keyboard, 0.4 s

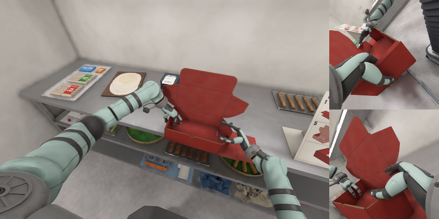R 245 497 355, -93 11 35, 33 -15 93, 68, tips 19 8 104, 18 89 104, 0 88 100. L 23 536 443, 0 100 0, -94 0 33, 23, tips 16 -22 105, 18 -42 104, 4 -72 105. Base. Head 19 41. Camera 1441, -1 70 71, 100 2 0

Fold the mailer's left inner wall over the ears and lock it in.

L> a2 f10 x3 thumb -3 0 -1 index 2 -16 7 middle 0 8 -1
